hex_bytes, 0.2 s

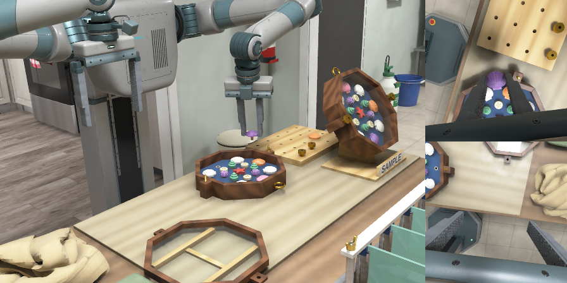R -240 300 1041, 0 100 0, -70 0 -72, 128. L 93 456 1324, 5 98 17, 96 0 -28, 37. Base. Camera 566, -2 34 94, 100 5 0

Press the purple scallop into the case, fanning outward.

8008008008008008000006936027E98DC802367C96800800800
